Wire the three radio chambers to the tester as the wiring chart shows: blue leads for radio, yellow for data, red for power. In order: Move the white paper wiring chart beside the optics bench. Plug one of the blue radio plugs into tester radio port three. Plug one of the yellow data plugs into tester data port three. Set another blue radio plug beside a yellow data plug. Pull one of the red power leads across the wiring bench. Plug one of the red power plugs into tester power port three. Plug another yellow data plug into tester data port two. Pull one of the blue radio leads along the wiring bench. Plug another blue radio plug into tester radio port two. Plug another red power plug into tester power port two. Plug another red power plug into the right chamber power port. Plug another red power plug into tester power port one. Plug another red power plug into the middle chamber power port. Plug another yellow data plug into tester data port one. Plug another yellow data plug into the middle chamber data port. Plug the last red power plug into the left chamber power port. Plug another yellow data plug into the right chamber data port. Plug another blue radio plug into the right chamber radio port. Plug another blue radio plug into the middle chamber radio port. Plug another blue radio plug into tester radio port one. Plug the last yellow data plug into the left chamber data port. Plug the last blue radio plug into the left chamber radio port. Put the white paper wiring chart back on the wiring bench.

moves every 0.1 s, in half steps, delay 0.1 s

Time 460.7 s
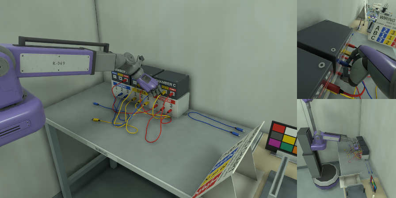C527 R504636533520590539579509440000t518534604i519559604m506536587r491532578l482532570e454583509

Rt502514492i503487490m500498496r500499496
Rt501515492i502485490m500498496r500499496l502500496
Rm500498496r500499496l501499496
Rm500499496r500499496l501499496
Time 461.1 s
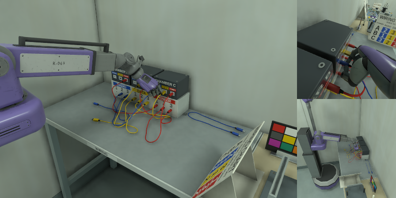C527 R504636533520590539579509440000t517537603i520558603m506533581r492530573l483531564e454583509

R500496500t502514492m501499496r500499496l501499496
Rm501499496r500499496l501500496
Rm500499496r500499496
Rt502514491m500499496r500499496
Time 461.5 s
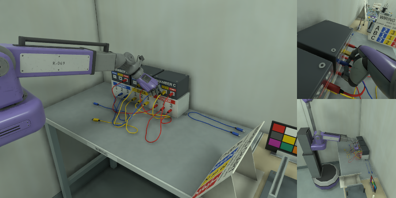C527 R504635533520590539579509440000t517537604i520558604m507532576r492529569l484530559e454583509

Rm500500496r500500496l500501498
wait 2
R501500498m500500498r500500497
R503502499
R503502502
